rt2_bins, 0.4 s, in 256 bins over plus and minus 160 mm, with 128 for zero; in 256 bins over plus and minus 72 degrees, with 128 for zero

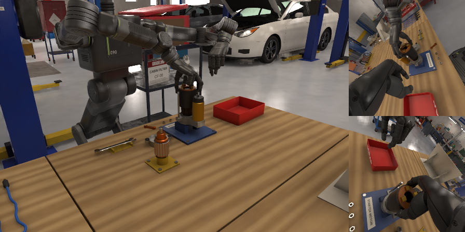R 463 49 990, 0 0 -100, 80 60 0, 68, tips 15 5 125, 24 88 126, 6 89 125, -10 41 57, -22 41 51. L 460 240 1033, 0 0 -100, -21 98 0, 10, tips 15 -29 125, 15 -65 125, 6 -43 74, -10 -40 66, -21 -39 59. Base. Camera 1147 -740 1312, -64 66 -39, 72 69 -2

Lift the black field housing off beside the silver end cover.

0 128 128 175 128 128 128 113 128 128 128 128 128 128 128 128 128 128 129 127 128 128 128 128 128 128 128 128 128 229 128 128 128 128 128 128 128 128 128 128 128 128 128 128 128 128 128 128
